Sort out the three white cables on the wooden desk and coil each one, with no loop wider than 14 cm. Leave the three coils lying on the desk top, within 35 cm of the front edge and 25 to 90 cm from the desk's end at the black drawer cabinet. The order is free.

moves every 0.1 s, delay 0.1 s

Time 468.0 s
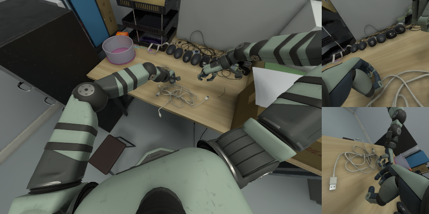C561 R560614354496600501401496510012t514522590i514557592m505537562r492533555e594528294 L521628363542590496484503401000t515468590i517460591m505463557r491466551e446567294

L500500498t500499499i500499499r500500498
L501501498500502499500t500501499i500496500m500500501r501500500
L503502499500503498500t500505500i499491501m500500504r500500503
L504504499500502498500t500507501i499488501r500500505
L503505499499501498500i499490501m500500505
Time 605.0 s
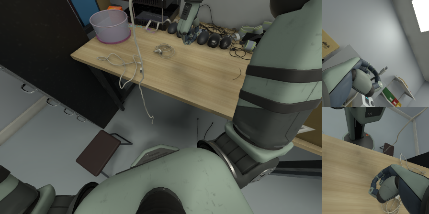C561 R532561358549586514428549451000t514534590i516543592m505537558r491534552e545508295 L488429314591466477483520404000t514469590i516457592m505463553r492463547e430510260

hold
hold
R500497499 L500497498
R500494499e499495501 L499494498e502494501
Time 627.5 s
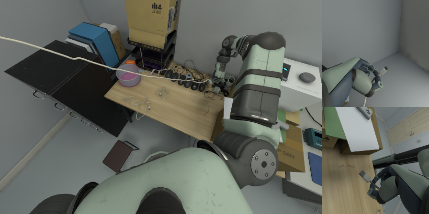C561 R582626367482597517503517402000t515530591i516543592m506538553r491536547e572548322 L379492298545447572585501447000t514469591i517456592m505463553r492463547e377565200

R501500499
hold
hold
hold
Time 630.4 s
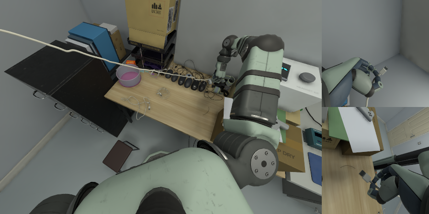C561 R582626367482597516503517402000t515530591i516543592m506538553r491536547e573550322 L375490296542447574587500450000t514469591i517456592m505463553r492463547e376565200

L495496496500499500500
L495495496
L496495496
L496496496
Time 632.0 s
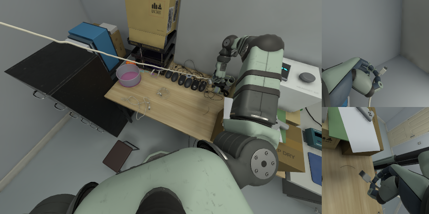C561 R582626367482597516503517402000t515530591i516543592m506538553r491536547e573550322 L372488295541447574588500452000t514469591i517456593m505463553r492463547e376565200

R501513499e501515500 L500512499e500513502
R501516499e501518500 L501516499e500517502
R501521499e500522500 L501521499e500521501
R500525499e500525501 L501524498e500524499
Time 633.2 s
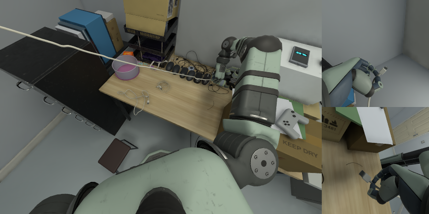C561 R582627367482597516503517402000t515530591i516543592m506538553r491536547e572552323 L372489295541447574588500452000t514469591i517456593m505463553r492463547e377566200

R500520499e500522500 L501519498e500520501
R501520499e500522500 L501519498e500520501
R501520499e500522500 L500520499e500520501
R500519499e500521500 L500520499e500520501
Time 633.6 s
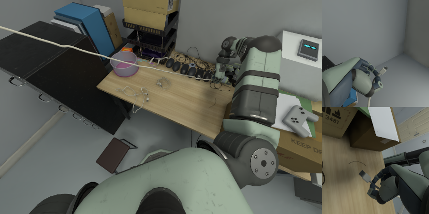C561 R582627367482597516503517402000t515530591i516543592m506538553r491536547e572552323 L372489295541447574588500452000t514469591i517456593m505463553r492463547e377566200

R500520499e500522500 L501520499e500521501
R500520499e500522500 L501520499e500521501
R501520499e500522500 L501520499e500521501
R501521499e500523500 L500521498e500521500
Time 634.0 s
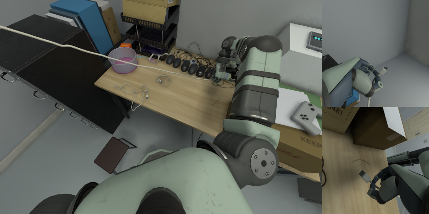C561 R582627367482597516503517402000t515530591i516543592m506538553r491536547e572552323 L372489295541447574588500452000t514469591i517456593m505463553r492463547e377566200

R500522498e500523501 L500521498e500521500
R500521498e500522500 L500519499e500520501
R501520499e500522500 L501519499e500520501
R501519499e501521500 L501519499e500520501
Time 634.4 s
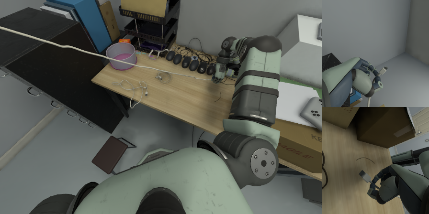C561 R582627367482597516503517402000t515530591i516543592m506538553r491536547e572552323 L372489295541447574588500452000t514469591i517456593m505463553r492463547e377566200

R500518499e501521500 L501518498e500520501
R500515499e501519499 L500515498e499518503
R500511499e501515499 L500511499e499515504
R501507499 L500506499e499509503
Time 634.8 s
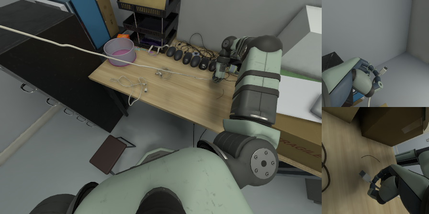C561 R582626367482597516503517402000t515530591i516543592m506538553r491536547e573550323 L372488295541447574587500452000t514469591i517456593m505463553r492463547e376565201

hold
hold
L501500498
hold
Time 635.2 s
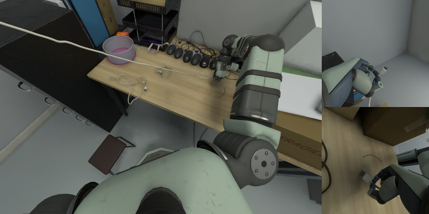C561 R582625367482597516503517402000t515530591i516543592m506538553r491536547e573550323 L372487295541447574587500452000t514469591i517456593m505463553r492463547e376564201

R500500499
hold
hold
R496501502499498499500 L513495503499502501500
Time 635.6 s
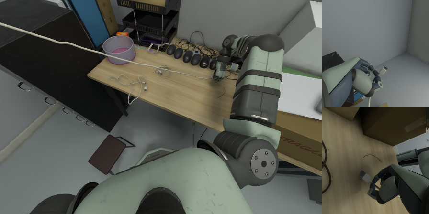C561 R582625367482597516503517402000t515530591i516543592m506538553r491536547e573550323 L372487295541447574588500452000t514469591i517456593m505463553r492463547e376564201

R492502505498497498500 L527490508498505502500
R491503507497498497500 L534488512498506502500
R492503506497498497500e496514505 L533488511498506502500
R493502505498498497500e494514506 L532489510497506502500
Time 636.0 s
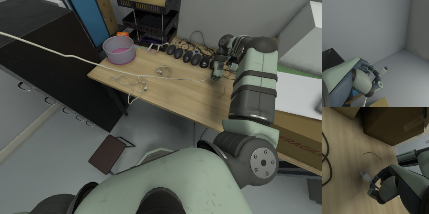C561 R579626369485598512507514401000t515530591i516543592m506538553r491536547e570554324 L382484299547450573584500446000t514469591i517456592m505463553r492463547e376559206

R493502504498498497500 L532489509497506502500
R493502504498497497500 L531489509498506502500
R494502504498497497500 L530489509498506502500
R494503503498498497500 L530489509497506502500
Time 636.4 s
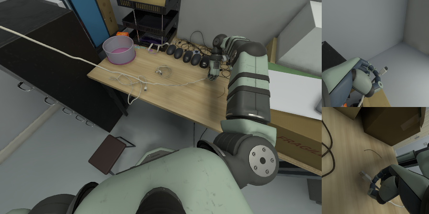C561 R576627371489599509510510401000t515530591i516543592m506538553r491536547e568557326 L394480303554454571580501440000t514469591i517456592m505463553r492463547e376554211

R495503502498499497500 L530490508497505502500
R495503502497499497500 L531489507498505502500e503487519
R496504502497499496500 L530490507498506502500
R496504501498498496500 L530491506498506502500
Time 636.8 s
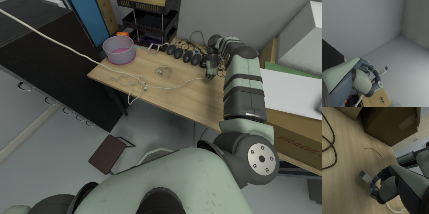C561 R574629373493600504513505401000t515530591i516543592m506538553r491536547e564562328 L409475307562459567574501432000t514469591i517457592m505463553r492463547e378546221

R496504501498498497500 L530490502499506502500
R497503500498499497500 L532489499499506502500
R498503500498499497500 L532490498498506502500
R499503499498499498500 L532491498498506502500
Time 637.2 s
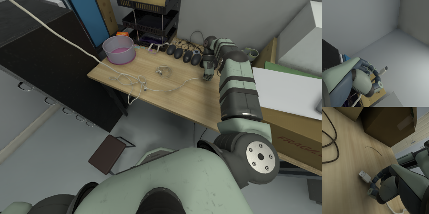C561 R572630374499600501515501401000t515530591i516543592m506538553r491536547e562566328 L422471308568462562568501426000t514469591i517457592m505463553r492463547e380539225

R499503499 L532490497498506502500
R499503499 L532490495498506502500
R499502499500500500500 L532491493499506502500
R499502499499500500500 L531491492499506502500
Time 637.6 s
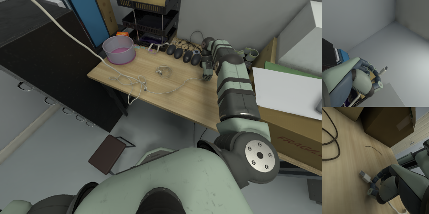C561 R572632374500600499516499401000t515530591i516543592m506538553r491536547e561569329 L436468307575466557561500420000t514469591i517457592m505463553r492463547e384533228

R499502499 L529492493498505502500
L519495495499503501500
R500502498
hold
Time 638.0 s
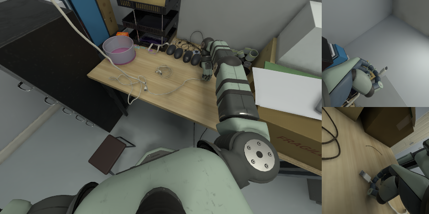C561 R572632375500600498516499401000t515530591i516543592m506538553r491536547e560570329 L446465305579469553556500417000t514469591i517457592m505463553r492463547e387529230

hold
hold
hold
hold
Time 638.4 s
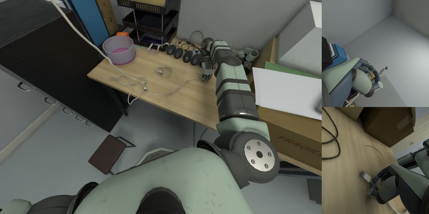C561 R572632375500600499516499401000t515530591i516543592m506538553r491536547e561570329 L445465305579468553556500417000t514469591i517457592m505463553r492463547e387529230

hold
hold
hold
hold
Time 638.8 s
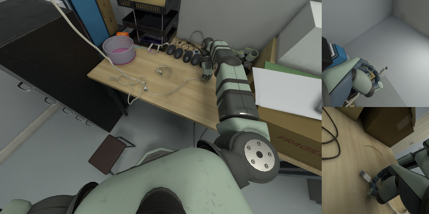C561 R572632375500600499516499401000t515530591i516543592m506538553r491536547e561570329 L445465305579468553556500417000t514469591i517457592m505463553r492463547e387529230

hold
hold
hold
hold
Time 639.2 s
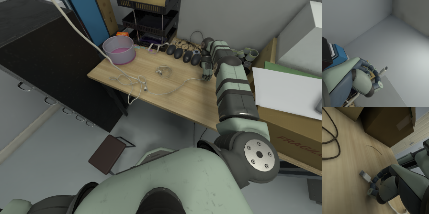C561 R572632375500600499516499401000t515530591i516543592m506538553r491536547e561570329 L445465305579468553556500417000t514469591i517457592m505463553r492463547e387529230

hold
hold
hold
hold
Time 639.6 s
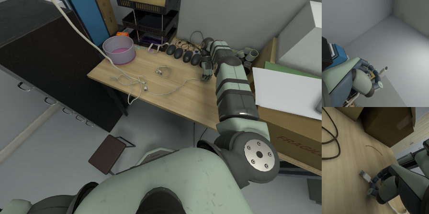C561 R572632375500600499516499401000t515530591i516543592m506538553r491536547e561570329 L445465305579468553556500417000t514469591i517457592m505463553r492463547e387529230

hold
hold
hold
hold
